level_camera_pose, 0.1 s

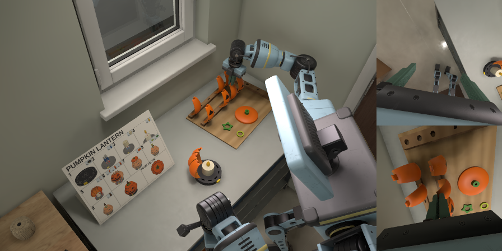R 216 1112 1225, -4 100 3, 77 5 -63, 4. L 61 955 352, 0 100 0, -5 0 100, 110. Base. Camera 1262, 0 77 64, 100 1 0
R554778556496600503577505437004 L515739338500600500495500600110 B500500500

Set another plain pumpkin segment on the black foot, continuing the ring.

R554777556496600503577505437000
